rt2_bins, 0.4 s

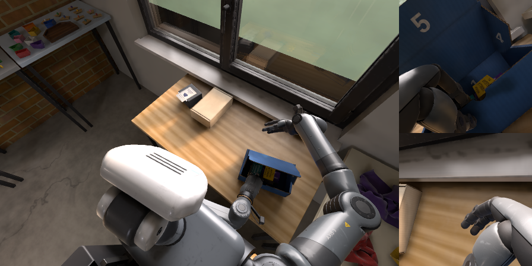R 641 7 888, -49 73 -48, 75 8 -65, 66, tips 17 6 123, 27 88 125, 6 88 125, -16 88 121. L 406 -93 796, 47 7 -88, -87 -13 -48, 0, tips 17 -36 123, 24 -53 125, 6 -52 123, -13 -49 121. Base. Camera 86 -89 1672, 36 38 -85, 63 -77 -7

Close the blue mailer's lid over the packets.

0 128 128 128 128 128 128 80 128 128 128 128 128 128 128 128 128 128 128 128 155 185 127 128 129 96 255 128 128 128 128 128 128 128 128 128 128 128 128 128 128 128
